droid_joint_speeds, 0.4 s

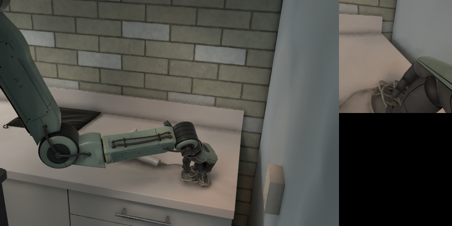R joints 64 15 82 33 -68 -14, 457 -444 48, 30 29 -91, 70 -72 0, 7, tips 20 38 148, 21 76 149, 8 52 89, -14 48 79. Torso joints 761. Camera -589 -576 671, 91 19 -37, 23 -97 4

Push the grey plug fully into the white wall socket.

[0.00, 0.01, -0.14, 0.03, 0.10, -0.07, 0.96, -0.002, -0.021, 0.005, -0.001, 0.018, 0.006, -0.002, 0.000, 0.007, 0.000, -0.002, 0.008, 0.000]
